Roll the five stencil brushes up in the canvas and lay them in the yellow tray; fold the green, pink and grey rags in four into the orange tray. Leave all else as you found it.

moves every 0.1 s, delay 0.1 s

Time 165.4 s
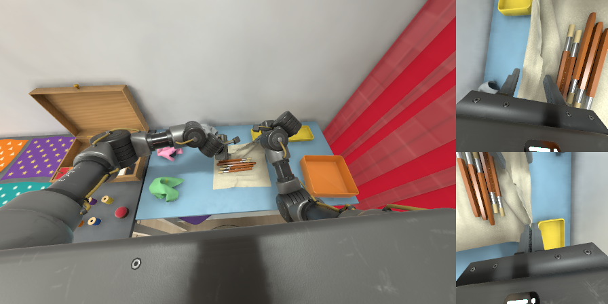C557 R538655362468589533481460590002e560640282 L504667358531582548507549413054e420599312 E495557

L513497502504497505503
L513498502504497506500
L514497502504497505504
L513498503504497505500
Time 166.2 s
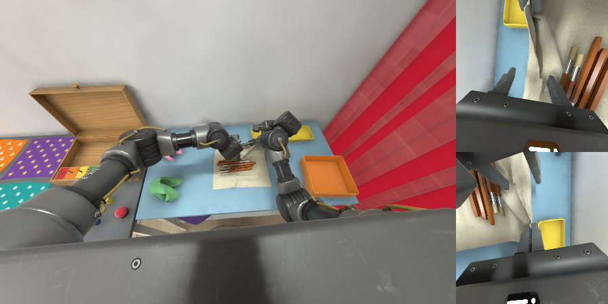C557 R538655362468589533481460590002e560640282 L515666360515579559506559420065e439600313 E495557

R500501500 L502505510504499501493
R499506501 L498504512503500501493
R499512502 L495504512502500501493
R500516503 L492505510502500500493
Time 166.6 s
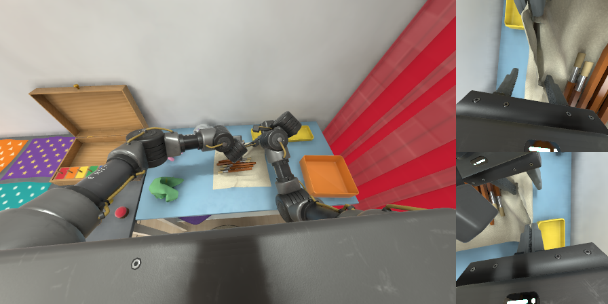C557 R538656362468589533481460589002e559640281 L516669364512576564506563423055e443599313 E495557

R500516503 L490505506501500500493
R499514502 L492503503500500500493
R499511501 L495502502500500500493
L498501501500500500493
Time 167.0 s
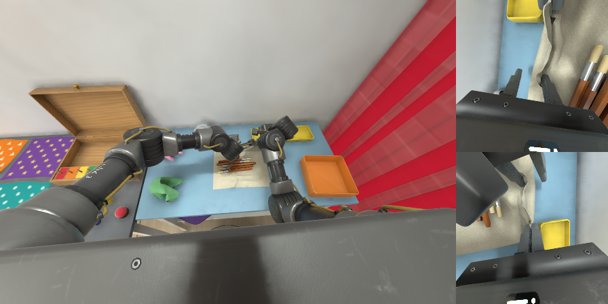C557 R538663363468589533481460590002e552640279 L512671367512575565506564424041e441599314 E495557

R501502500
hold
hold
hold
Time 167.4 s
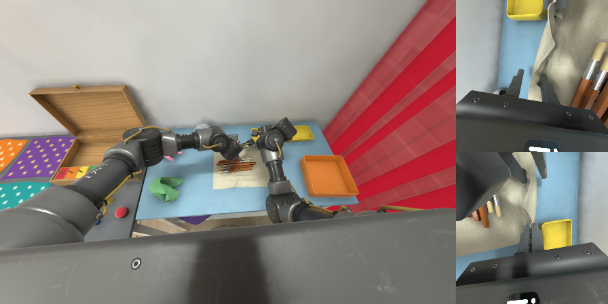C557 R538664364468589533481460589002e551640279 L512671368512575565506564424034e440599314 E495557

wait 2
L500500501
L500501502500499501495
L498502504500498502500
L496504506500497503495
L492503505500497504500e508499500
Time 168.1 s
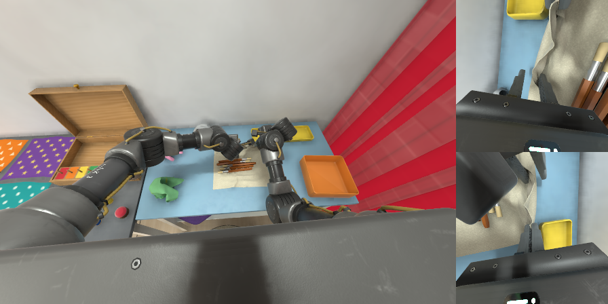C557 R538664364468589533481460590002e551640279 L512671369510576565506564424029e441599314 E495557

L489502502500497505500e505499500
Re503500502 L487501501500497504500
L486501500500497503500
L486501499
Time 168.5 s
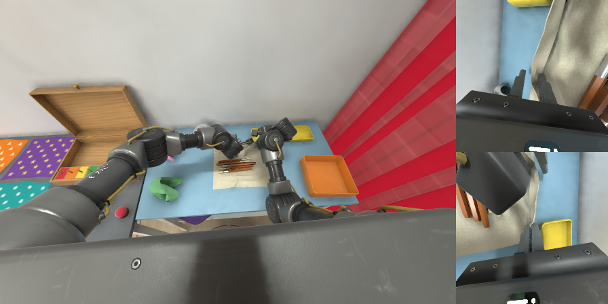C557 R538664364468589533481460590002e551640279 L507672370502576565505565424027e443599314 E495557

L487500499500498501497
L487500499
L488500498500499501500
L491501499
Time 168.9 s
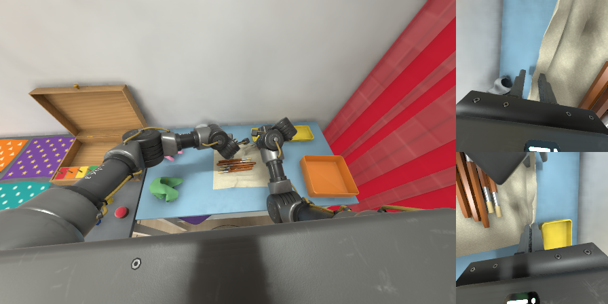C557 R538664364468589533481460590002e551640280 L502672370499576565506565424026e439600313 E495557

L495501499500500501500
hold
hold
hold
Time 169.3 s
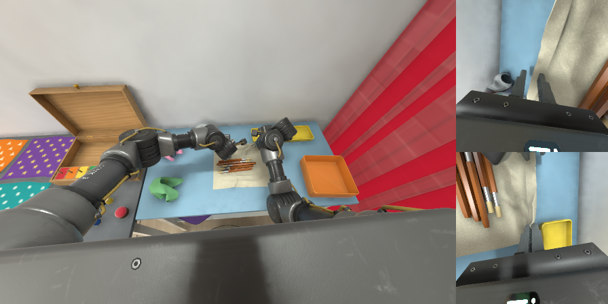C557 R538664364468589533481460590002e551640280 L499673369498576565506565424024e437600313 E495557

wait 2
L500499500499498500500
L499497500498496500505
L498494500495491499500
L497491501493487498508
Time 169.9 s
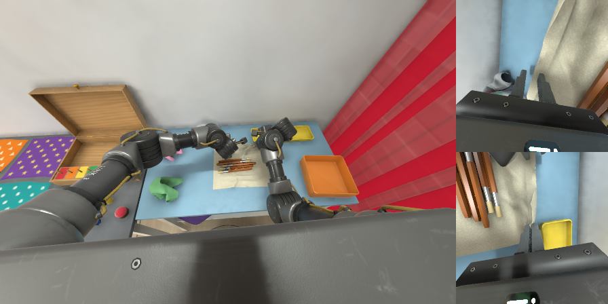C557 R538664364468589533481460590002e551640280 L499672369496577563509563423029e438601313 E495557

L496490500492485497500e521502497
L496491499492484498504
L496491500492484498500
L497492499492484497500
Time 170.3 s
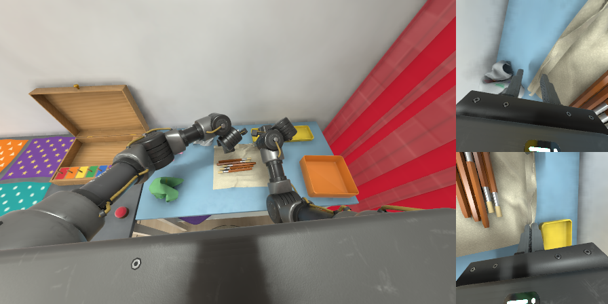C557 R538664364468589533481460589002e551640280 L497668369486585552529553420036e446602312 E495557

L496494499493484495500
L495497500494484493500
L493499501495484492500
L494499501496484492500
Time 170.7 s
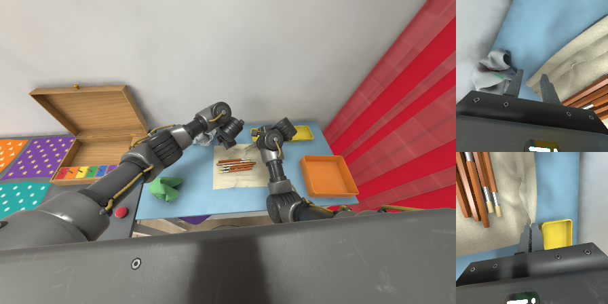C557 R538664364468589533481460590002e551640280 L495666369483590539551542425036e452600312 E495557

L494500500496484492500
L494500501496485492500
L494500501496485491500
L494499501496484491500
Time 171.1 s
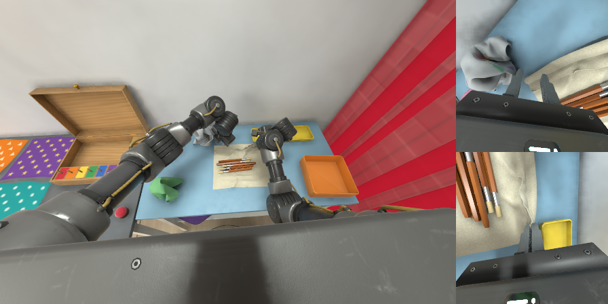C557 R538664364468589533481460590002e551640280 L493666370486594530571530437036e452600312 E495557

L494500501496484491500
L495500501496485491500
L495500501496485492500
L494500501496485492500
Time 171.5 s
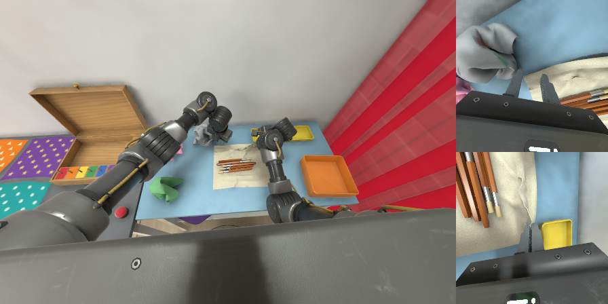C557 R538664364468589533481460590002e551640280 L491666370493597522587516454036e450599313 E495557

L495503501496484493500
L496506500496483495500
L498508500496482496500
L498509500497483497500
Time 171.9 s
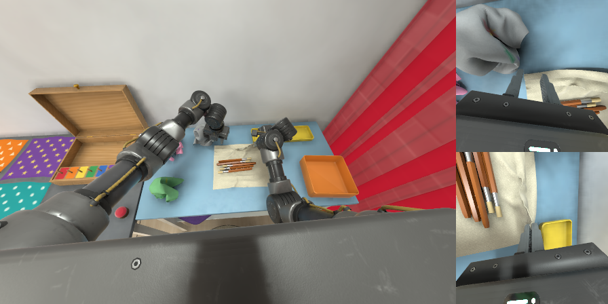C557 R538664364468589533481460590002e551640280 L489668370498599515597506476036e450599313 E495557

L499511500498486498500
L499512500498490498500
L499512500499495499500
L499512500
